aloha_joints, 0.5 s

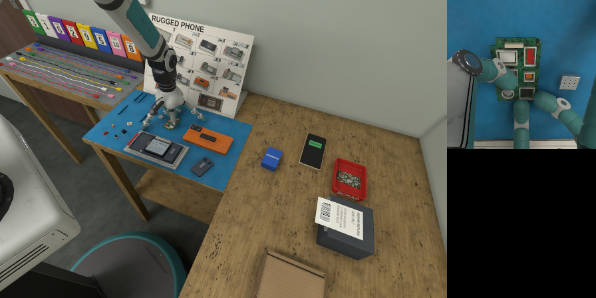R joints -21 51 99 0 30 -36, 563 193 1, 0 0 -100, 54 84 0, 24, tips 0 -20 133, 112 -37 129, 13 18 133, -10 14 133, -113 -37 129. Torso joints 743. Base. Camera 235 -355 604, 47 40 -79, 69 -72 4
[-0.366, 0.882, 1.726, -0.001, 0.529, -0.635, 0.15, 0.000, -0.020, 0.133, 0.112, -0.037, 0.129, 0.013, 0.018, 0.133, -0.010, 0.014, 0.133, -0.113, -0.037, 0.129, 0.743, 0.000, 0.000, 0.000]

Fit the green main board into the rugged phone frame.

[-0.366, 0.870, 1.732, -0.001, 0.535, -0.635, 0.05, 0.000, -0.018, 0.131, 0.106, -0.034, 0.135, 0.011, 0.016, 0.132, -0.010, 0.014, 0.132, -0.107, -0.035, 0.133, 0.743, 0.000, 0.000, 0.000]
